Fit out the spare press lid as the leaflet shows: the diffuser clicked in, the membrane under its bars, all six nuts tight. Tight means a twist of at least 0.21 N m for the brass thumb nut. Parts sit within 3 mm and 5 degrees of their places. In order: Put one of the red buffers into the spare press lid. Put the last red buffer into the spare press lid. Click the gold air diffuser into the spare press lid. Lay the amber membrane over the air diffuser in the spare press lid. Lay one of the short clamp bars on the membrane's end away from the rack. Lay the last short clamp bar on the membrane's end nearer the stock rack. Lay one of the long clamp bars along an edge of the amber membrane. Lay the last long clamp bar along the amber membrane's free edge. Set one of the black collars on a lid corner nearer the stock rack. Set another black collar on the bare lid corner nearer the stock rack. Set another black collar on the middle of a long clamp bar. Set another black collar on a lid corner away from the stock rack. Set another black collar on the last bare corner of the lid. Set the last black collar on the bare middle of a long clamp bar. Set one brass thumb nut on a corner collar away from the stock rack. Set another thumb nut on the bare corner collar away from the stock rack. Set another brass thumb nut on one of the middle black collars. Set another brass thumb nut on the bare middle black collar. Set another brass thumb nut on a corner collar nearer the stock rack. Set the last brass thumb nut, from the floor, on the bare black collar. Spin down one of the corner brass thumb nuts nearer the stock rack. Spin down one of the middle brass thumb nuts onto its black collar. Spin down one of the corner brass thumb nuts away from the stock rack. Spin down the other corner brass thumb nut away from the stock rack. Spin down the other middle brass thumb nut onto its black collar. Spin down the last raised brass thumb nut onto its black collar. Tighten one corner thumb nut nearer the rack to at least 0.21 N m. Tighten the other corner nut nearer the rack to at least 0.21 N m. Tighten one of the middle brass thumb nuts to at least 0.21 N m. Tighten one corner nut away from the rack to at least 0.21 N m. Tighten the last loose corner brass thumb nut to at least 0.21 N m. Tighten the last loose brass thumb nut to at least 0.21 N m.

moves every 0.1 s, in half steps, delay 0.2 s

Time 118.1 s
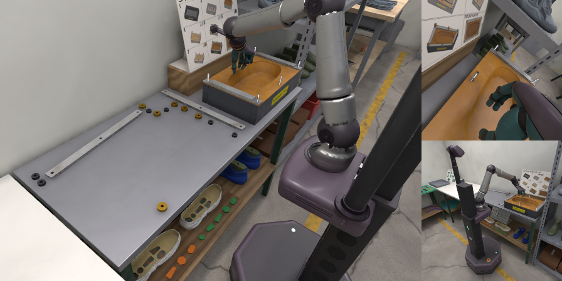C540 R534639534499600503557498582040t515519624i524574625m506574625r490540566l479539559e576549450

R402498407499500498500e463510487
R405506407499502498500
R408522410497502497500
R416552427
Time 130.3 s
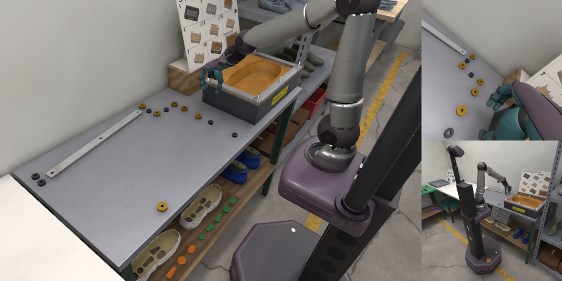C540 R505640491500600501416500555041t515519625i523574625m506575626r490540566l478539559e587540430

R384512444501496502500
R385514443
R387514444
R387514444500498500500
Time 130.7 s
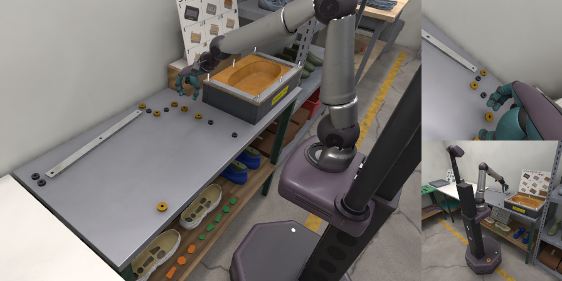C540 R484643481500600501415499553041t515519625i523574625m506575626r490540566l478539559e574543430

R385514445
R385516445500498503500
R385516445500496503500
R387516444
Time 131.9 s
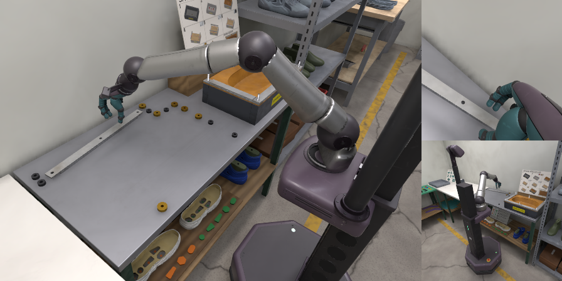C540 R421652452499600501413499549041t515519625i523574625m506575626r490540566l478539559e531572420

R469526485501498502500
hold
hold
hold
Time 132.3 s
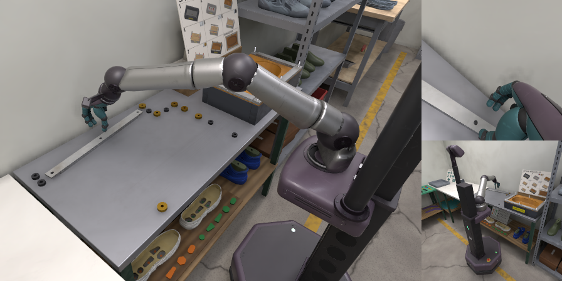C540 R411657447499600501413499549041t515519625i523574625m506575626r490540566l478539559e522586419

hold
R503498500
hold
R504496502
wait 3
R504516499
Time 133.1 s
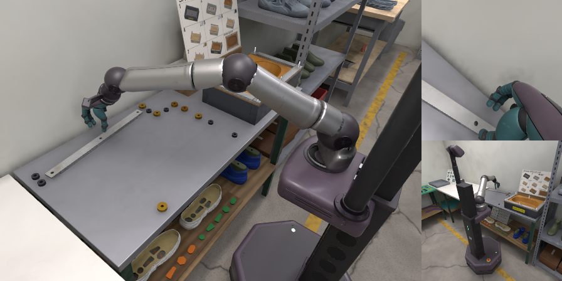C540 R411657447499600501413498548041t515519625i523574625m506575626r490540566l478539559e522586419

R504536499
R504554499
R504558499t500506500i500495500m501494500
R504552499
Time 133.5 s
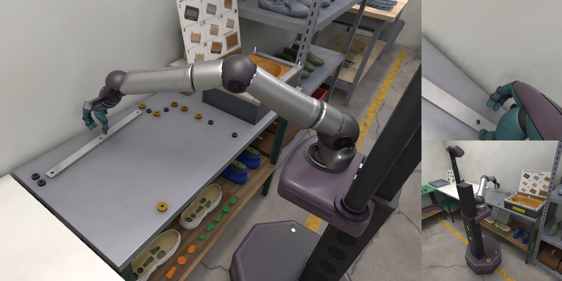C540 R411661447499600501413498548041t515519625i523574625m506575626r490540566l478539559e522587419

R504538499t500506500i500495500m500494500
R503522500t500505500i500495500m500494500
Rt500505500i500495500m500494500
Rt500501499i500499500m500498499
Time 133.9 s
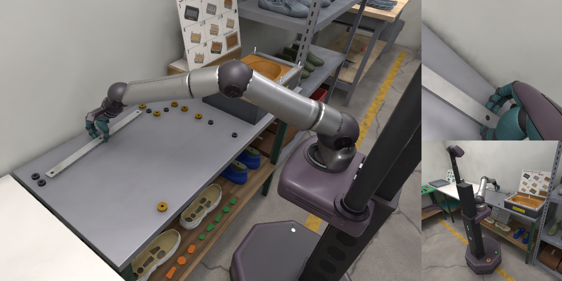C540 R411670447499600501413498548029t515525625i523569625m506568626r490540566l478539559e520590418

Rt500510498i500497499m499495498r500500499l501500499
Rt501519495i499493498m499491496r500500497l501500497
Rt502525492i499489497m499488495
Rr500500497l501500497
R504496502m500488495r500500497
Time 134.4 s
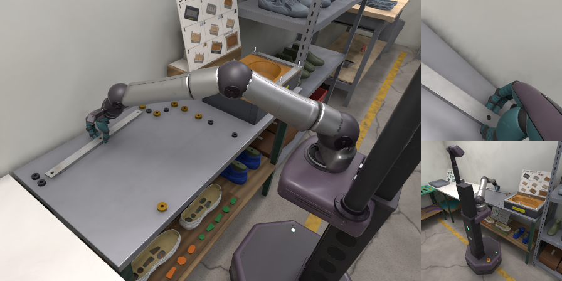C540 R411670447499600501413498548025t515526624i524567625m506567626r490540564l479539557e520591418

R508472503i498489497l501501498
R515444508r500500497l500501498
R538416523
R564404538498502501500r500501497l500500498
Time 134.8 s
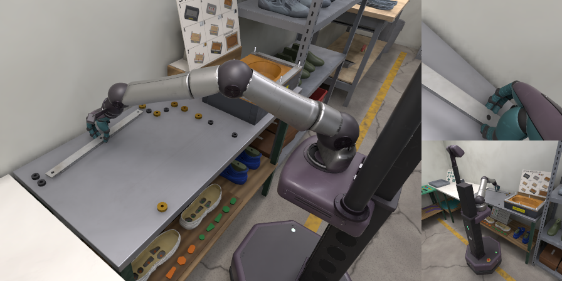C540 R412669447499600501413499548024t515527624i524567625m506566625r490540561l479540555e520590418

R584408549
R591412554500504500500
R594416554r500501498l500501499
R595418556
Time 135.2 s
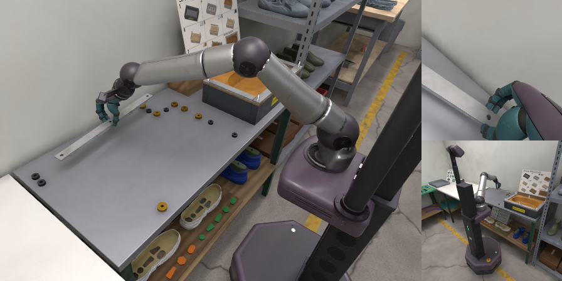C540 R422654454498600501413498549024t515527624i523567625m506566625r490541558l479540552e528576420

R595418556500502500500
R593418557r500501499l500501499
R595420559500502500500
R596424560499504498500
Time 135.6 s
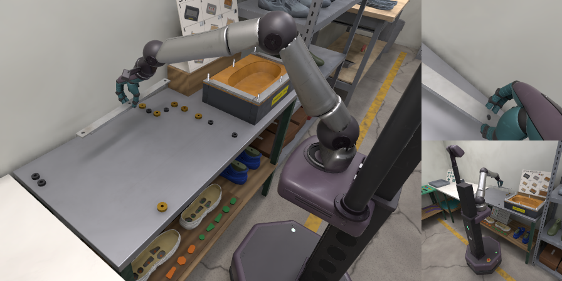C540 R439640464498600501414498551024t515527624i523567625m506566625r490542556l478541551e542560423

R598434566
R599446570
R603462578500502500500
R603474581500502500500
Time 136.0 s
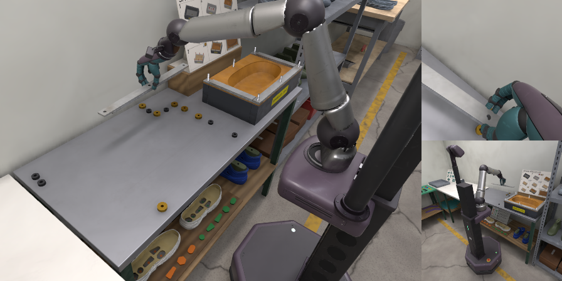C540 R455628475498600501415498552024t516527624i523567625m506566625r490543556l478542551e557550426

R604486585500504500500
R601492587
R601496590
R599496592502502499500
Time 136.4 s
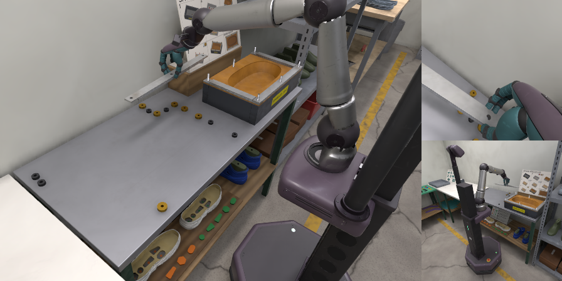C540 R473624489498600501416498554024t515527624i523567625m506566625r490543556l478542551e569545430

R599496592
R596496591500504500500
R596496594
R593496597
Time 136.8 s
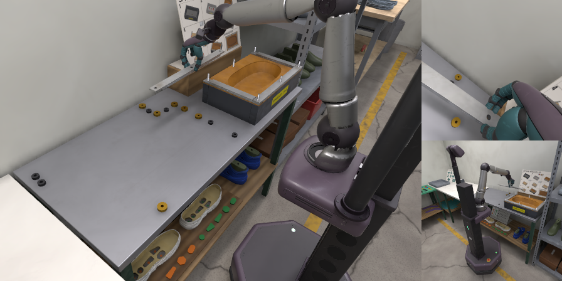C540 R490624505499600501416498555024t516527624i523567625m506566625r490543556l478542551e576543435

R590496599500502500500
R587498602500504500500
R581496604
R581498607
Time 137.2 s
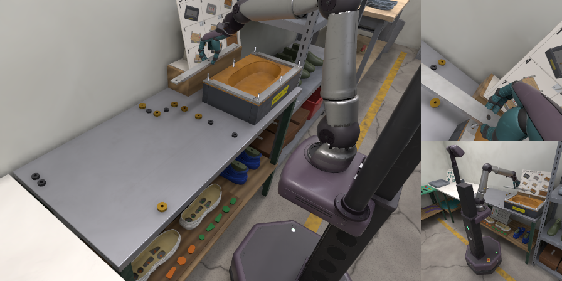C540 R506624523499600501417498556024t515527624i523567625m506566625r490543556l478542551e581544441

R579496608500502500500
R576496608500504500500
R575496607
R571498602
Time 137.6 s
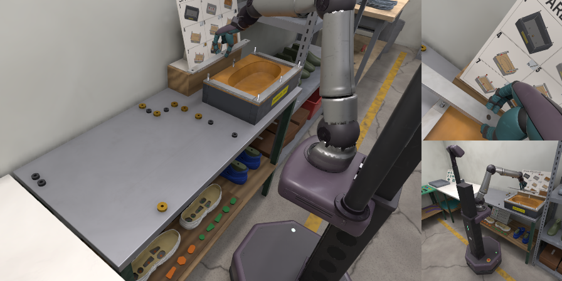C540 R520624542499600501418499557024t515527624i523567625m506566625r490543556l478542551e583547451

R562502589503502500500
R548506569
R530504538
R514500517500502500500
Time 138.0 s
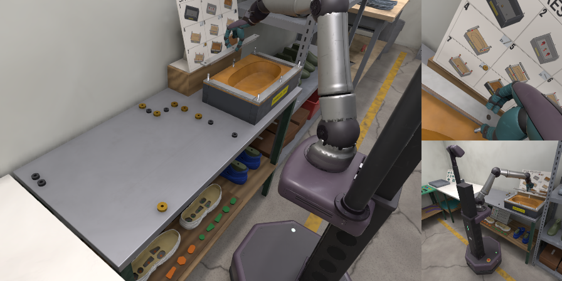C540 R532624560499600501419498559024t515527624i523567625m506566625r490543556l478542551e585554463

R504496502
hold
hold
hold
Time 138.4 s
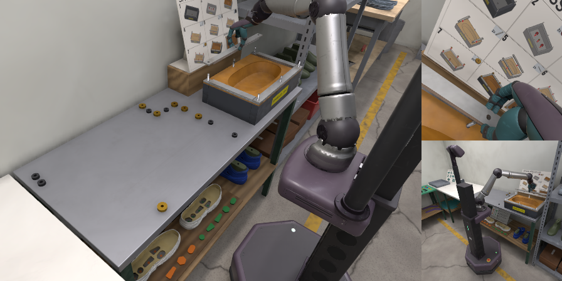C540 R535625563499600501419498559024t516527624i523567625m506566625r490543556l478542551e586556467

hold
R499496496
hold
hold
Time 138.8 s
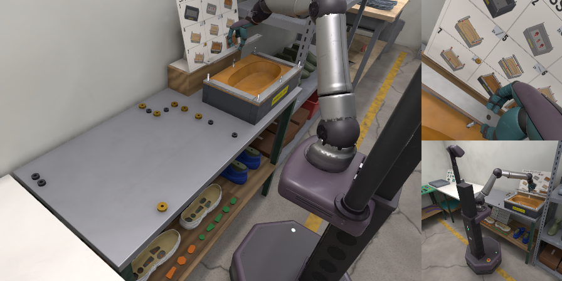C540 R535625563499600501420498559024t515527624i523567625m506566625r490543556l478542551e586556467

hold
R502514496498496501500t501522494m499488496
R502534496497494503500t501520494m499489496
R503548497495496504500i499489497
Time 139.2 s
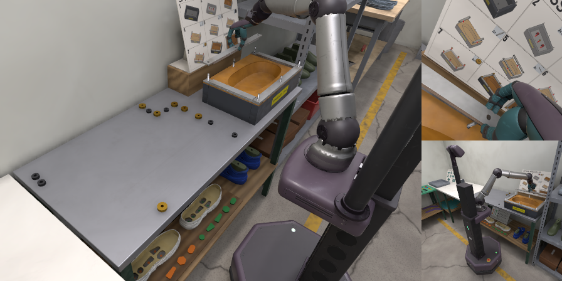C540 R534625563499600501419498559024t515527624i523567625m506566625r490543556l478542551e586556466

R503544497497498503500t501519494i499490497m500490496
R502528496
hold
R500500497t500519495i499491498m500491497
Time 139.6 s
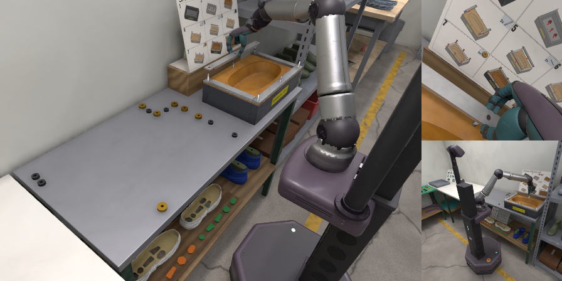C540 R535633563497600499418498557025t515527624i523566625m506566626r490543556l478542551e587558469

Rt501518495
hold
hold
R502498499502502499500
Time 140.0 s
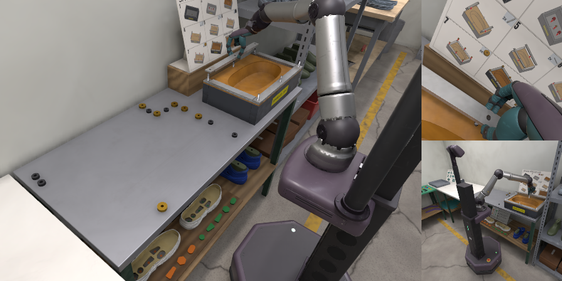C540 R534635563497600499418498557025t515526624i524566626m507567626r490543556l478542551e587558470

R500502500505504496500
R500506500
R499508498
R500508497
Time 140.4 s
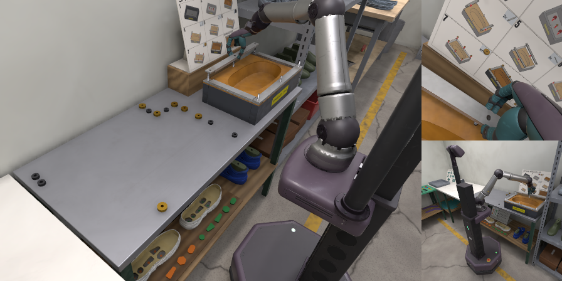C540 R535635563498600500419499558025t515526624i524566626m507567626r490543556l478542551e587558469

R500508497
R500508497
R500508497
R500510497
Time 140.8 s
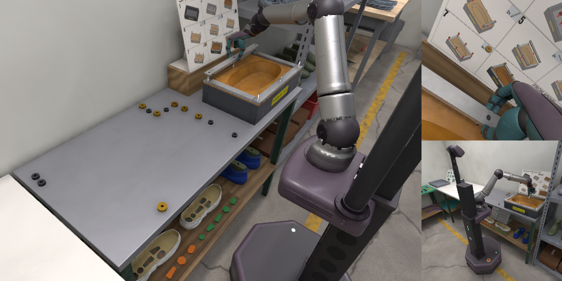C540 R534637563499600501419499559025t515526624i524566626m507567626r490543556l478542551e586558469

R502496499
hold
hold
hold
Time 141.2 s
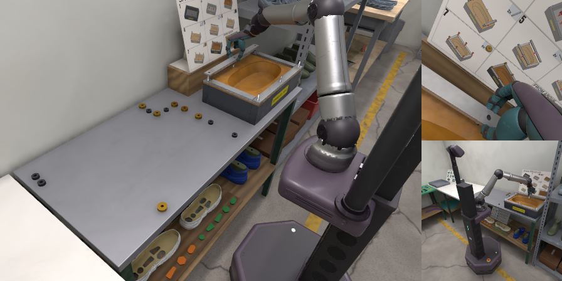C540 R534638563499600501419498559025t515526624i524566626m507566626r490543556l478542551e586559470

hold
hold
R500496497
R500492497
R500490497
R500490497501502502500t503518495i499491497
R500490497501504502500
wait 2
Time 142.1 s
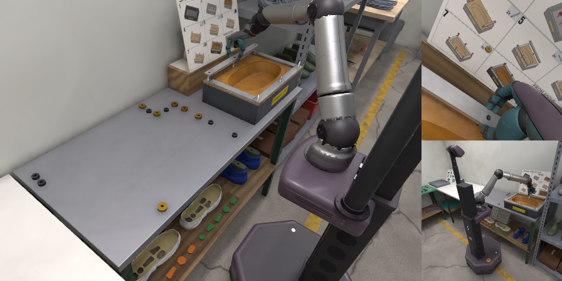C540 R534637563499600501419498559025t515526624i524566626m507566626r490543556l478542551e586558469

R502496496
hold
hold
hold
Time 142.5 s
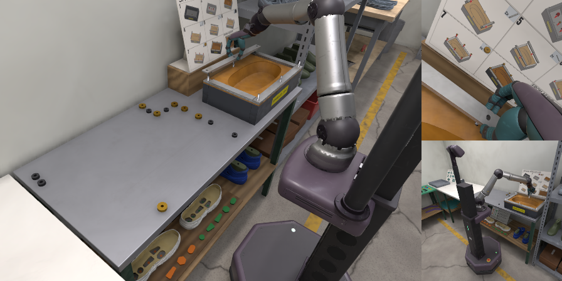C540 R534637563498600501420498560025t516526625i524566625m507566626r490543556l478542551e586558469

R502494499502496499500
R502494499503492497500
R502498499
R499504498t500518495
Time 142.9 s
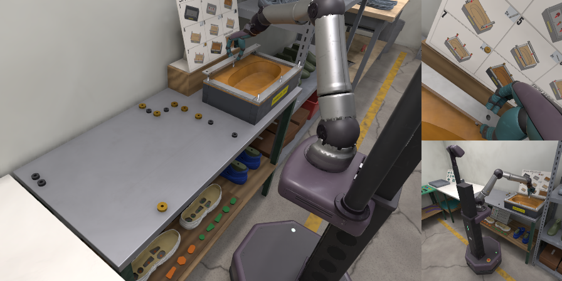C540 R534637563498600501420498559025t516526625i524566625m507566626r490543556l478542551e586558469

R499508498
R500510497
R502510499
R502510499
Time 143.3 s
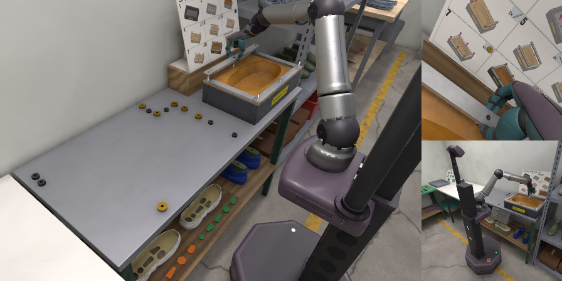C540 R534637563499600502418498557025t516526625i524566625m507566626r490543556l478542551e587558469

R502508499
R500508497
R500508497
R500510497
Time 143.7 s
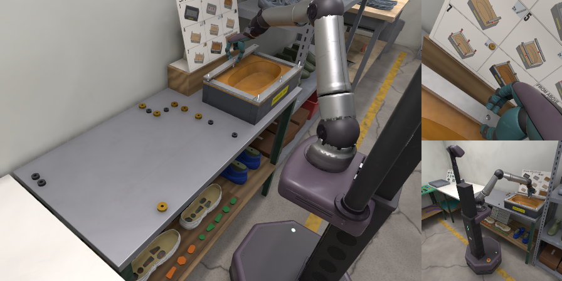C540 R534640563499600502418498557025t516526625i524566625m507566626r490543556l478542551e587559470

R502508499
R502508499
R502508499
R500508497
